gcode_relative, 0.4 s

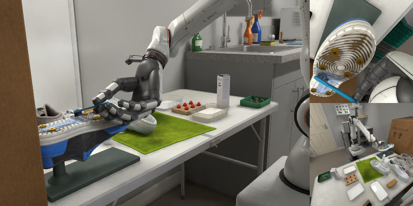R 454 344 894, 3 100 0, -33 1 -94, 0, tips 21 54 176, 29 74 177, 6 75 178, -17 75 173, -39 74 155. Base. Camera -112 767 1072, 66 -71 -24, -74 -67 -3

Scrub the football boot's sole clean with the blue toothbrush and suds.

G91 G1 X-43.7 Y0.4 Z-25.7 A-0.3 B-14.1 C-0.1 S0.0
